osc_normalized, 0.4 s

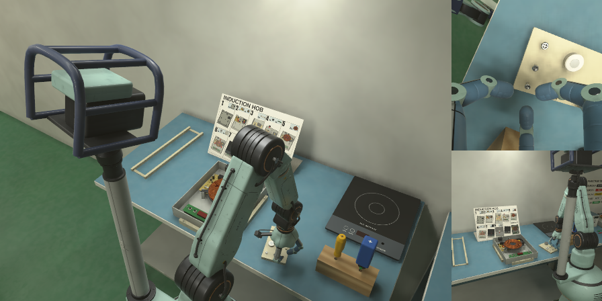R 340 -69 44, 0 0 -100, 100 5 0, 28, tips 0 -26 133, 17 10 133, -17 10 133. Base. Camera -406 -379 1201, 62 45 -64, 55 -83 -4

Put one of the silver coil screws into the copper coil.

[0.000, 0.000, 0.000, 0.000, 0.000, 0.000, 0.84, 0.000, 0.047, -0.016, -0.049, -0.031, -0.032, 0.049, -0.023, -0.031, 0.000, 0.000, 0.000]
